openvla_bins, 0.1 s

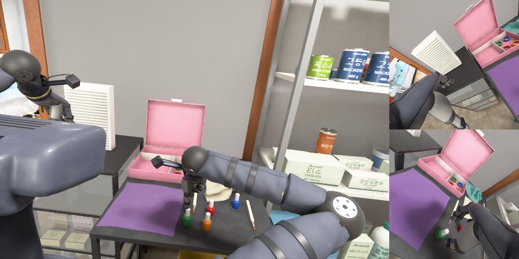R -22 225 699, -9 94 33, 7 -32 94, 42, tips 15 19 124, 23 75 126, 6 75 125, -10 40 66, -21 39 60. L -401 8 650, -9 94 33, 7 34 -94, 96, tips 15 12 123, 21 -106 124, 4 -106 125, -13 -107 122, -28 -104 102. Base. Camera 545, 9 -94 -33

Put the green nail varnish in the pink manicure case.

128 128 128 128 128 128 107 128 129 128 128 127 129 128 127 128 128 128 128 128 128 128 128 128 128 128 128 128 255 128 128 128 128 128 128 128 128 128 128 128 128 128 128 128 128 128 128
